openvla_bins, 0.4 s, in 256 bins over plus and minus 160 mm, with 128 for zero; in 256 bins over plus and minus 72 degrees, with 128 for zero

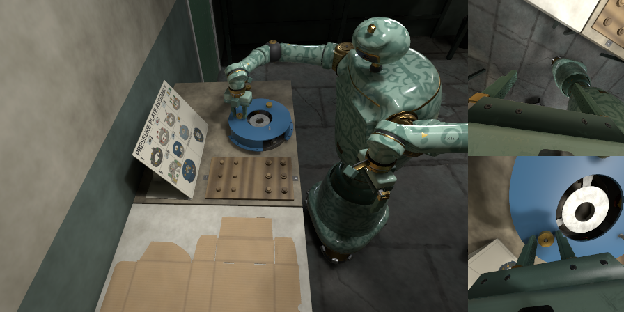R 25 -184 1269, 8 65 76, 93 23 -30, 38. L 373 98 809, 8 65 75, -14 -74 66, 110. Base. Camera 925, -8 -65 -75

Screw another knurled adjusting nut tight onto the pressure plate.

128 128 128 120 69 60 88 128 128 128 128 128 128 255 128 128 128
